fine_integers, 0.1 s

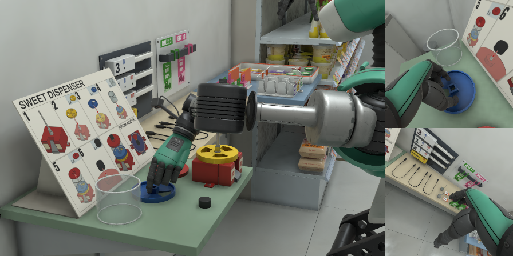R 406 -437 393, 0 0 -100, 100 0 0, 96, tips 15 -12 123, 21 106 124, 4 106 125, -13 107 122, -28 104 102. L 579 196 27, 33 3 -94, 12 -99 1, 26, tips 15 -18 125, 15 -75 125, 6 -44 75, -10 -41 66, -21 -39 60. Base. Camera -22 1174 539, 43 -85 -30, -89 -45 -1
40642,-43734,39318,-22203,-22204,7,9600,1495,-1203,12307,2111,10564,12424,395,10632,12533,-1254,10667,12163,-2814,10435,10223,57889,19607,2664,-30776,-1910,-5225,2599,1482,-1843,12479,1532,-7516,12536,630,-4368,7452,-981,-4059,6609,-2136,-3921,5971,0,0,0

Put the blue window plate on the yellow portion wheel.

40603,-43705,39364,-22211,-22214,0,9600,1492,-1200,12307,2112,10562,12425,393,10631,12533,-1256,10666,12164,-2815,10434,10224,57912,19599,2027,-30781,-1881,-5246,1438,1482,-2943,12479,1532,-6716,12535,628,-4324,7442,-985,-4083,6610,-2115,-3921,6001,-11,7,-2
